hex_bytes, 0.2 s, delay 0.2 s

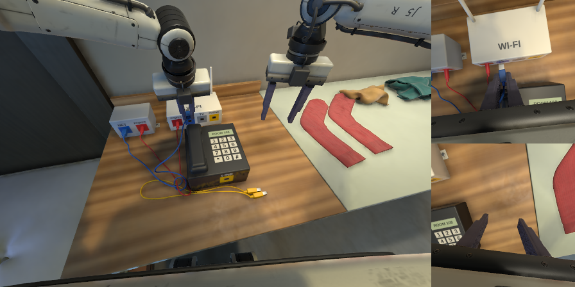R 190 296 358, 0 100 0, 98 0 -18, 70. L -91 317 390, -8 94 34, 98 0 22, 14. Base. Head -4 50. Camera 424, 0 77 64, 100 0 0

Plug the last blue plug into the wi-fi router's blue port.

6BD7C58587FE8044E4C4E7CF8158D4800800800FFF800800800800800
